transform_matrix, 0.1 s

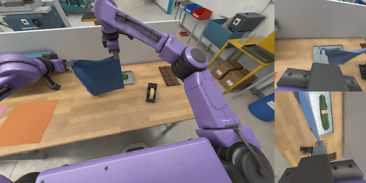R 589 23 316, 24 0 -97, 97 0 24, 2. L 569 264 318, 82 -21 -53, -24 -97 0, 3. Base. Head -10 55. Camera 121 -12 623, 56 -10 -82, -17 -98 0
right matrix: -0.003 0.970 0.244 0.589 1.000 0.003 0.001 0.023 0.000 0.244 -0.970 0.316; gripper: 0.002
left matrix: 0.517 -0.241 0.821 0.569 -0.126 -0.970 -0.206 0.264 0.847 0.003 -0.532 0.318; gripper: 0.003
base: 0.000 0.000 0.000
head: -0.174 0.960

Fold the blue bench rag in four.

right matrix: -0.003 0.963 0.271 0.602 1.000 0.005 -0.005 0.028 -0.006 0.271 -0.963 0.313; gripper: 0.003
left matrix: 0.562 -0.104 0.821 0.581 -0.062 -0.995 -0.084 0.267 0.825 -0.004 -0.565 0.317; gripper: 0.005
